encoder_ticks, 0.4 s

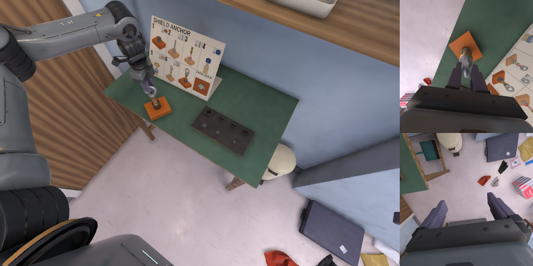R joints -26 130 18 106 -65 30 -53, 448 -437 333, 1 1 -100, 1 -100 -1, 94. L joints 104 63 -116 83 -78 8 38, 494 490 192, 0 0 -100, 95 32 0, 24. Torso joints 560. Base. Head 33 66. Camera 210 32 770, 34 22 -91, 54 -84 0
1756,3523,2254,3250,1304,2391,1447,94,3237,2763,727,2992,1163,2141,2482,24,560,0,0,2048,2424,2797

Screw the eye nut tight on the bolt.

1755,3523,2254,3250,1304,2391,1447,94,3250,2757,703,2992,1173,2149,2681,11,560,0,0,2048,2424,2797
